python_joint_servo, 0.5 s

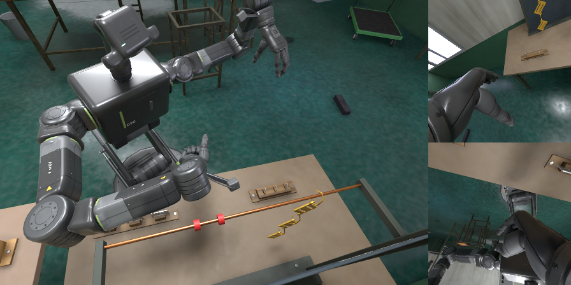R joints 108 24 -79 88 -37 84 -53, 410 70 248, -62 79 -2, -16 -15 -97, 7, tips 15 31 124, 16 62 125, 6 44 74, -10 40 66, -21 39 60. L joints 51 87 24 113 96 -112 24, 349 444 328, 0 -1 -100, -100 0 0, 96, tips 15 12 123, 21 -106 124, 4 -106 125, -13 -107 122, -28 -104 102. Torso joints 128. Base. Camera 712 -201 778, -42 44 -80, 69 72 4
right.servo_j([1.883, 0.412, -1.373, 1.532, -0.654, 1.474, -0.931])
right.gripper.move(0.007)
right.move_thumb(0.015, 0.031, 0.124)
right.move_index(0.016, 0.062, 0.125)
right.move_middle(0.006, 0.044, 0.074)
right.move_ring(-0.010, 0.040, 0.066)
right.move_little(-0.021, 0.039, 0.060)
left.servo_j([0.887, 1.517, 0.416, 1.971, 1.684, -1.959, 0.414])
left.gripper.move(0.096)
left.move_thumb(0.015, 0.012, 0.123)
left.move_index(0.021, -0.106, 0.124)
left.move_middle(0.004, -0.106, 0.125)
left.move_ring(-0.013, -0.107, 0.122)
left.move_little(-0.028, -0.104, 0.102)
torso.move(0.128)
base.move(0.000, 0.000, 0.000)

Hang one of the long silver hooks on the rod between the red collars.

right.servo_j([1.595, 0.508, -1.332, 1.652, -0.425, 1.050, -0.672])
right.gripper.move(0.000)
right.move_thumb(0.016, 0.046, 0.119)
right.move_index(0.018, 0.046, 0.120)
right.move_middle(0.007, 0.043, 0.071)
right.move_ring(-0.010, 0.040, 0.063)
right.move_little(-0.021, 0.039, 0.056)
left.servo_j([0.887, 1.515, 0.416, 1.971, 1.683, -1.960, 0.414])
